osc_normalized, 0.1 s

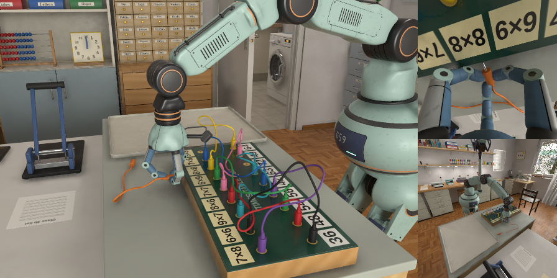R 653 104 26, 1 0 -100, 71 70 1, 13, tips 0 -13 131, 13 9 133, -13 6 131. Base. Camera 758 869 436, -24 -90 -37, -97 26 0

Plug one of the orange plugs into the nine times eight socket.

[-0.001, 0.001, 0.016, 0.000, 0.000, 0.000, 1.00, 0.000, 0.000, 0.000, 0.000, 0.000, 0.000, 0.000, 0.000, 0.000, 0.000, 0.000, 0.000]
